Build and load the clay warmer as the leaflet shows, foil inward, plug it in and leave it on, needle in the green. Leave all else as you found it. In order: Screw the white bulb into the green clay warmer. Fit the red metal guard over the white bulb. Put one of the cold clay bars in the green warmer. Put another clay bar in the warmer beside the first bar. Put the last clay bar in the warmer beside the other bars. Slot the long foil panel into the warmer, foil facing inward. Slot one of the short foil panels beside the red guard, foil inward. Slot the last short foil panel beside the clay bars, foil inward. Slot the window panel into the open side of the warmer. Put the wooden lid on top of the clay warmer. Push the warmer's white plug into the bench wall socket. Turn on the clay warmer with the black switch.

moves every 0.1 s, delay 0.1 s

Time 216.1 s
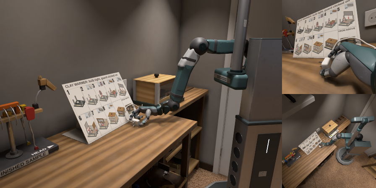C515 R489611518441552439421477557033t515514624i515580625m506543574e575511541

Rt500504500i500495500
Rt500499500i500495500
Ri500495500
Ri500495500
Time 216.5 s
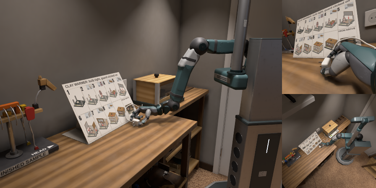C515 R489611518441552439421477557029t515515624i515575626m506543574e575511541

Ri500494500
Rt500507500i500494499
R501500500t502520497i502483496m500500498
Rt502532492i503472490m500500497
Rt502534491i504468488m500500497
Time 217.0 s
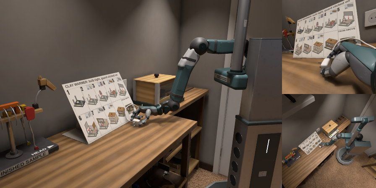C515 R489611518441552439421477557027t516516624i516573626m506543573e575511541

Rt502534490i505466487m500500497
Rt501533491i506465487m500500497
Rt501530492i503468489m500500497
Rt502524495i496472491m500500497
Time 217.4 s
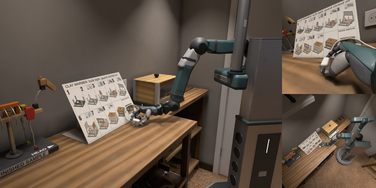C515 R489611518441552439421477557025t514518624i524573626m506543569e575511541

Rt504528493i497469489m500500497
Rt503521496i501475493m500500497
R500498500t502519497i501477494m500500497
R500491500t502524495i502473492
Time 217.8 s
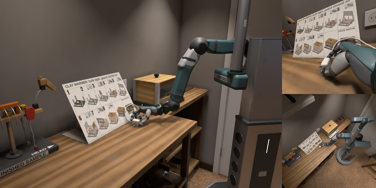C515 R489611518441552439421477557026t516517624i516574626m507543565e575511541

R500483501499500500500t502526494i503472491m500501498
R503475506495503497500t501527494
R506471511490505493500t501529493i504470490m500501499
R508474517484508489500t501535490i506465487
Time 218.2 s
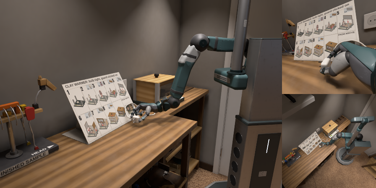C515 R490604520441551437422482560027t517517624i514573626m507544563e577501542

R510481521480511487500t501540487i507460484
R511486523478513486500t502544483i508456479
R512488523478514486500t503548480i509452475
R512488524479515486500t504552476i509448470
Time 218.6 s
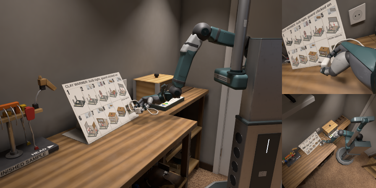C515 R494595528438543434433516573026t517518624i515574626m506545563e580488546

R511487523480516487500t502546481i508450474
R510487523480517487500t501539486i507452478
R509488524480518487500t500535487i508449477m500501499
R508489525481518488500
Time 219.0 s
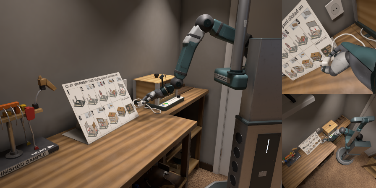C515 R498590538430535437457549576024t517522624i515578626m506545563e584478550

R506489526482519488500
R503489527482520488500t500531489i507454481
R500490528483521489500t500532489
R497491531484522489500
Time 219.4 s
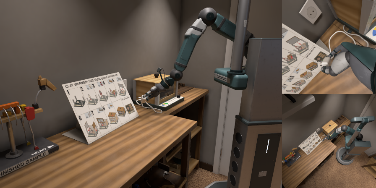C515 R500585548420533450488574567025t516521624i515577626m506546562e589470554

R493492532484522489500t500526493i506461487
R488493535485523490500t499520495i504467490
R484494536486524491500t500522495
R482495538486524491500t500525494i506470491
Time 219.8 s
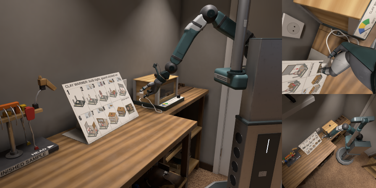C515 R496582563412536470519586547027t515518624i514574626m506546562e590469559

R480494538487525491500
R480494539487525491500
R480495538489524492500
R479497532492518494500
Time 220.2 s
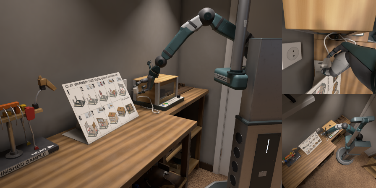C515 R487580579410544494542589518027t512518624i519574626m506546562e587474565

R479498526495513498500t504525494m500500501
R481500519497508501500t505528493i500468489
R483500515499504502500t506528493i501468489
R487500510500502502500t505525494i502471490
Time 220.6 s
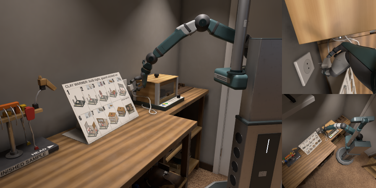C515 R479580590411546506546589505027t513517624i514574626m506546563e583482568

R491500506i505471491
R496500503500501501500t501525494
hold
hold
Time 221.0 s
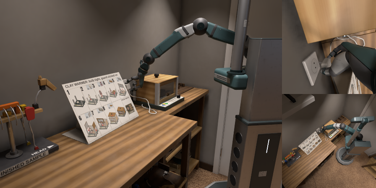C515 R475580592411544508545589504027t516517624i515574626m506546563e582484569

hold
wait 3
R500500500501500503500
R499501500501500505500
R500502501502500508500
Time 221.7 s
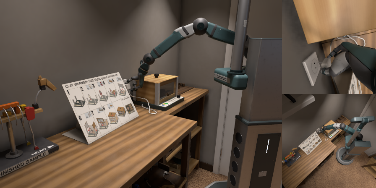C515 R475581592410542508542590505027t516517624i515574626m506546563e583484569

R499502501502500510500
R499502502502499511500
R499502502503499510500
R500502501502500508500
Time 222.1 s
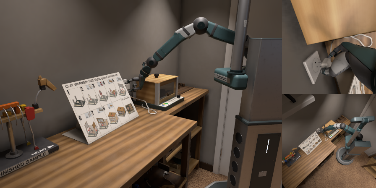C515 R474581593405529509529595508027t516517624i515574626m506546563e583483569

R500501500501500505500
R500500500
R500500500500500501500
hold
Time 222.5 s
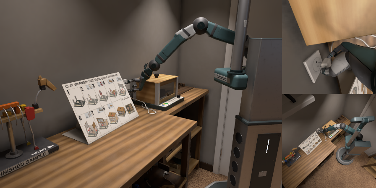C515 R474581593403522509523597510027t516517624i515574626m506546563e583483569

R501500500
hold
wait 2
R500498503500501501500
R499498505499502502500
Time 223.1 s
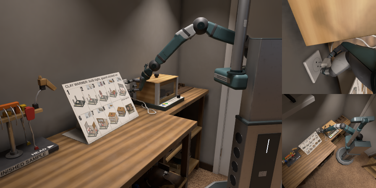C515 R474581593403522509523597509027t516517624i515574626m506546563e583483569

R499499504t500525494
R498501502
R497502500500500501500
R497503500
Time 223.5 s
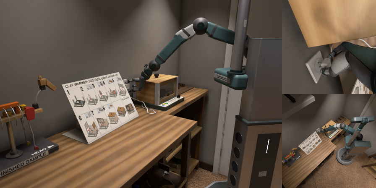C515 R473581595403520511521597508027t515517624i515574626m506546563e582484570

R497502500
R497500502
R495500503t501531492i504466488
R494500504t502536489i505461484
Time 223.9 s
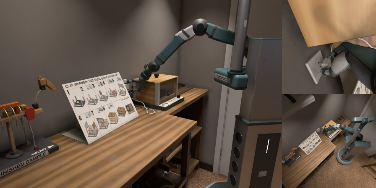C515 R472582595402519511520598508027t514517624i515574626m506546563e582486570

R496501503500500499500t504541486i508457481
Rt506546483i509453477
Rt507550479i508449472
Rt508551477i509447470
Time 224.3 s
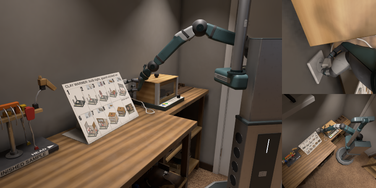C515 R471581596403520511521597509027t513518624i515574626m506546563e582486570

Rt507551477
Rt507549478i509446469
hold
R498502501
R497501502
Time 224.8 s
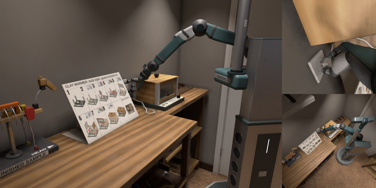C515 R471581596402519511520598509025t513521623i515577626m506546563e582486570

R496501502
R495501503t508546479
R494502504
R493502505
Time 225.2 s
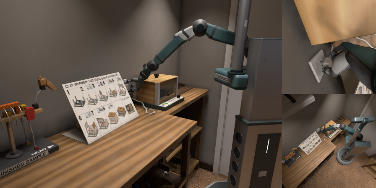C515 R471581596403520511521597509024t513523623i515578625m506546563e582487570

R493502505
Rt508544481i510442469
Rt508547478i509444472
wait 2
R494502505500500499500
R494501505501499498500
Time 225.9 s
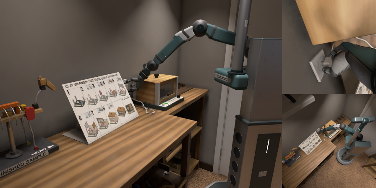C515 R471580596403520511521597509024t512524623i515579625m506546563e582487570

R495501506501499497500
R495500506501499497500
Rt508544479i510441471
hold
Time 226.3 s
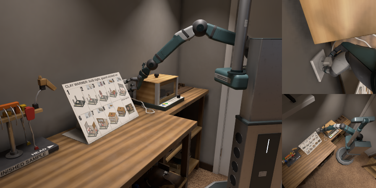C515 R470580597403522509523597511023t513525623i514581625m506546563e582487570

R498502503500500499500
hold
hold
R496502505
R493502507
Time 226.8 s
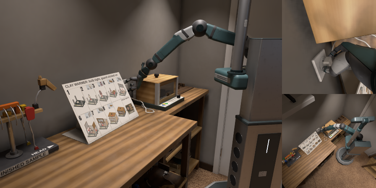C515 R470579597403523509524597511023t514525623i514581625m506546563e582487571

R491502508
R490502509500501500500t508544478i511441472
R490502509
hold
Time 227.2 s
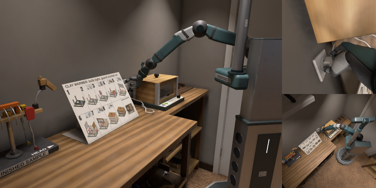C515 R469579597403523509524596511022t512527622i513583625m506546563e581488571

R490503508
hold
Rt509541480
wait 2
R489503510500501500500
R487503512
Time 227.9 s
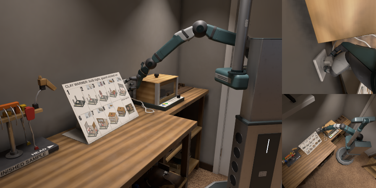C515 R469579597403523509524596511022t512528622i513583625m506546563e581488571

R487503512
hold
R490505509t510539481i511445474
hold
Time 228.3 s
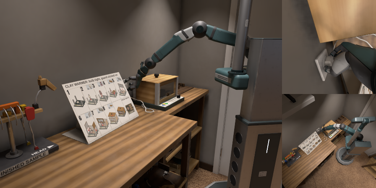C515 R468578598403523510524597511018t510529621i513578624m506546563e581489571

hold
R493504507
R496504504
R498503502
R500503501500499499500
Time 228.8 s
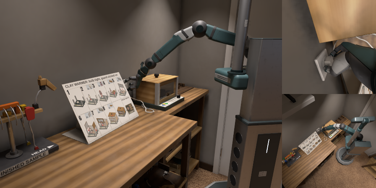C515 R468578598403522510523597510018t512529622i514578624m506546563e581488571

R500502501
hold
R500502502500500499500
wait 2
R500502501t503522492i504469492
R501503501t499500500i500499500
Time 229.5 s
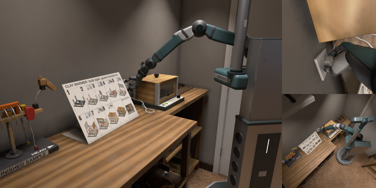C515 R468579598403522509523597511018t513528622i514577624m506546563e582487571

R501502500t500498500i500503500
Rt500498500i500506500
R501501499t501490501i500507500m500499503
R502501499t502487502i501507501m500499506
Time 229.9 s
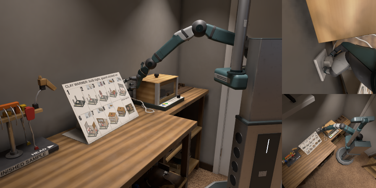C515 R469579597403523509524597511024t513524622i514580624m506546563e582487571

R505500497t502488502i501506501
R508500496t502495501i501504501m500500506
R511500493500499500500i501500500m500499505
R512499491i500495500m500499505
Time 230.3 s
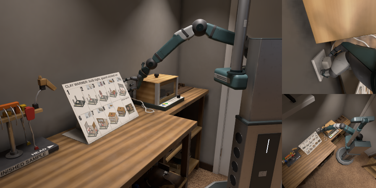C515 R471579596403523509524596511039t515512624i515588626m506544570e583484570

R513500489499499498500t500501500i500493500
R511500489498500496500
R508500490498500495500
R504500493498500496500
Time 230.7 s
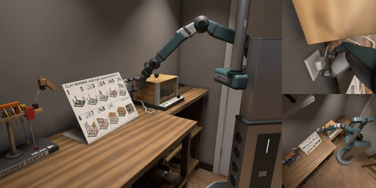C515 R476579592404527508527596510034t515513624i515581626m506543574e584480568

R502500496499500497500
hold
hold
hold
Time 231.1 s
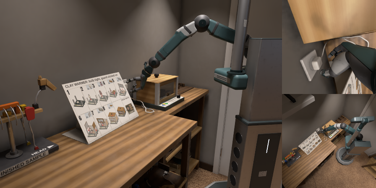C515 R477580590405530507531595508034t515513624i515581626m506543574e584480568

Rt505502501i500503500m500500501
Rt530518499i501519498m499499515
Rt550540486i505542488m497528545
Rt549561468i509552477m497581544
Rt521569454m499602515
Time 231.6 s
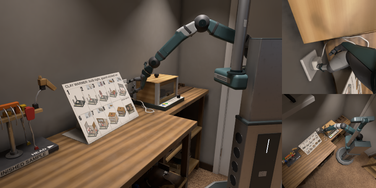C515 R477580590405530507531595508030t555537620i518610620m505553607e584480568

Rt490557461i507519486m501579487
Rt487531477i504509492
Rt493508495i501501500m500508494
Rt499492507i494479517m499479513
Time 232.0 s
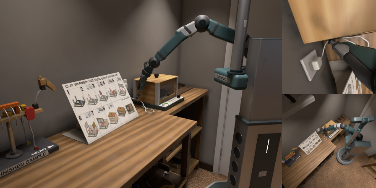C515 R477580590405530507531595508028t562601575i526641600m504647608e584480568

Rt493478513i490445528m499431515
Rt481466512i493421521m501403481
Rt469458501i497431507m503423454
Rt470465494m502464454
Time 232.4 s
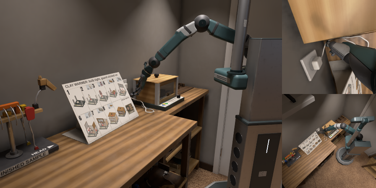C515 R477580590405530507531595508000t548576589i517574629m505561611e584480568

Rt479476492i500487497
Rt491489497i500498499m500499492
Rt494496497i500498500m500500497
R499500500t497498498
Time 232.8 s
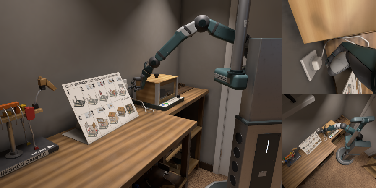C515 R477580590405530507531595508000t524546582i517550625m506543575e584480568

R498500501i500497499
R497500502
R496500503
R496500504
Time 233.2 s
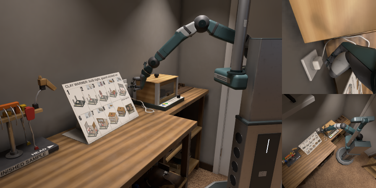C515 R476580591405530507531595508000t521544580i517546624m506543574e584481568

R495500504500501500500
R495500504
R494500504
R493499505
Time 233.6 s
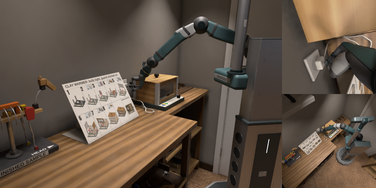C515 R473580592405530508531595508000t521544580i517546624m506543574e583483569

R493499505
R490499507500501501500i500502501
R488500509i500502501
R486500510i500503501
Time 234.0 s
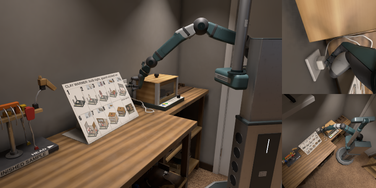C515 R473580593405531508532595508000t521544580i517547624m506543574e582485569

R484501511500501501500i500502500
hold
Ri500503501
R488500509i500502501
